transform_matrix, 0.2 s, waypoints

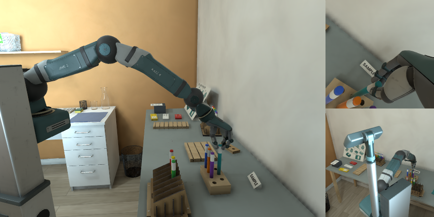R 265 -709 171, 0 0 -100, 26 -97 0, 7, tips 14 34 124, 24 55 125, 6 57 125. Base. Camera -522 -709 534, 92 28 -26, 29 -96 -2
matrix: 0.966 0.257 0.001 0.265 0.257 -0.966 -0.002 -0.709 0.001 0.002 -1.000 0.171; gripper: 0.007; thumb: 0.014 0.034 0.124; index: 0.024 0.055 0.125; middle: 0.006 0.057 0.125
base: 0.000 0.000 0.000

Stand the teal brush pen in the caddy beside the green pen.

matrix: 0.967 0.256 -0.001 0.265 0.256 -0.967 0.000 -0.708 -0.001 -0.001 -1.000 0.230; gripper: 0.000; thumb: 0.016 0.042 0.122; index: 0.023 0.050 0.124; middle: 0.006 0.053 0.123
base: 0.000 0.000 -0.001
